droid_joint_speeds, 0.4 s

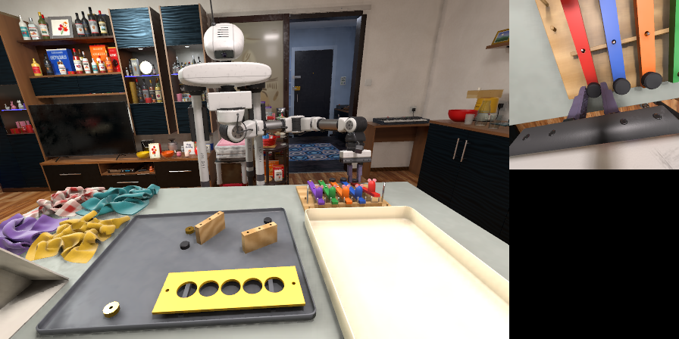R joints -107 89 85 95 87 86 25, 552 450 44, 16 -3 -99, -25 -97 -1, 24. Torso joints 555. Base. Camera 1324 -146 411, -92 21 -33, 23 97 -4

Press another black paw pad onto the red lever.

[-0.01, 0.03, -0.04, 0.01, -0.04, 0.02, -0.01, 0.68, -0.001, 0.000, 0.000, 0.000]
